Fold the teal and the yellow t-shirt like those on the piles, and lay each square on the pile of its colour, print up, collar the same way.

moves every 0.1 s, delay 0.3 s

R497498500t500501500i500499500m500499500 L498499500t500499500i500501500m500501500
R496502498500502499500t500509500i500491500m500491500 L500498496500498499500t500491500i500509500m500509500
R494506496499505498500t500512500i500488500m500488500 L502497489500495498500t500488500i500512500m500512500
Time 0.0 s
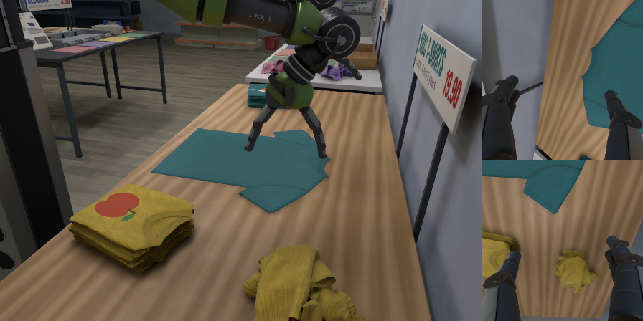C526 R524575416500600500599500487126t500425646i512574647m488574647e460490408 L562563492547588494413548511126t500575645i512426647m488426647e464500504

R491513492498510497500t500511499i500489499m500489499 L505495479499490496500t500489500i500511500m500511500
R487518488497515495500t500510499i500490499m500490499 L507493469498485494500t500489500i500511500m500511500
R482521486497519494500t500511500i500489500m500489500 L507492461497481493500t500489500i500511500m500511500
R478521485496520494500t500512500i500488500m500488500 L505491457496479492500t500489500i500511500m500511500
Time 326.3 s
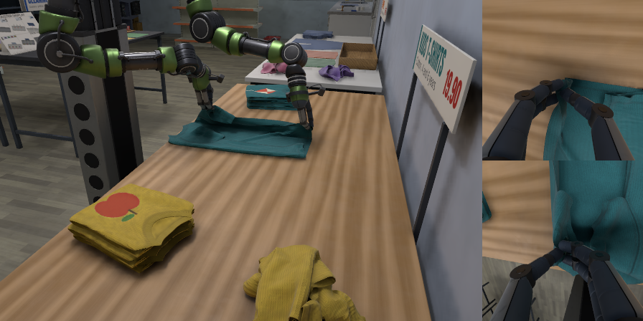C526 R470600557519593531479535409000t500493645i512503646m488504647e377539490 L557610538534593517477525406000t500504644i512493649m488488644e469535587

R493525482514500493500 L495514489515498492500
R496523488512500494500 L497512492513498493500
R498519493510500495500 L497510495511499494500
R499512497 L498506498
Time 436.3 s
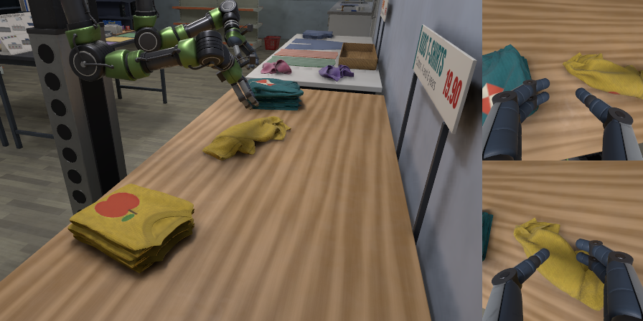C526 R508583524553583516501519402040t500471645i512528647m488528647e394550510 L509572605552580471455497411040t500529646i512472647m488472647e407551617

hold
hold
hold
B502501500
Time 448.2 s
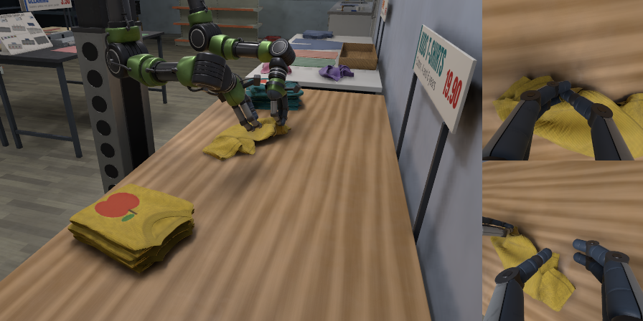C526 R510589495551583522500526403032t500475645i512524647m488524647e415551521 L535609548515598491450500414000t500504644i512504645m488494646e463548616

hold
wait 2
R501499504 L498495504499500500500
R502499507500500501500 L498490508498500499500
R504499511 L496482514496500499500
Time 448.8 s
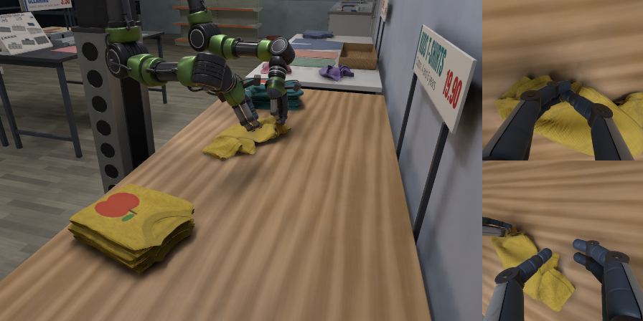C526 R510589495551583522500526403032t500475645i512524647m488524647e415551521 L534608548515598491450499414000t500504644i512504645m488494646e463548616

R505499514 L496476518495499498500
R506499517499500501500 L495473522494499498500
R506499518 L494473524494499498500
R506499518499500502500 L494474526495499498500
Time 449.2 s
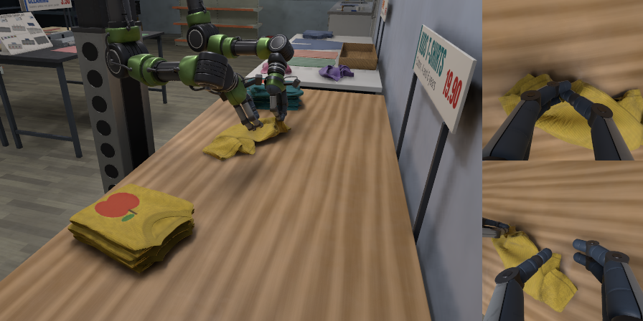C526 R511589497551583522499526403032t500475645i512524647m488524647e415551521 L534604551516598487450497414000t500504644i512504644m488494646e460549619

R507499518 L494476527495498498500
R507499518 L494478529496498498500
R507500518499500501500 L493481531497498498500
R507499517499500501500 L492484533498499498500
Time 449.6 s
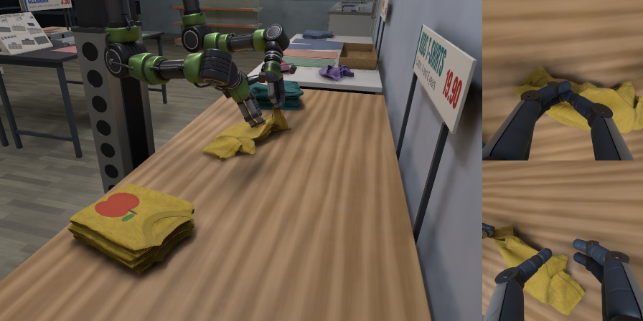C526 R514589503549584521499525403032t500475645i512524647m488524647e414551522 L532595559519596481451493413000t500504644i512504644m488494646e454551624

R506499517499500501500 L492487534498498497500
R507499517 L491491535
R506499518500500501500 L491493535499498497500
R507499518499500501500 L490496535500498497500
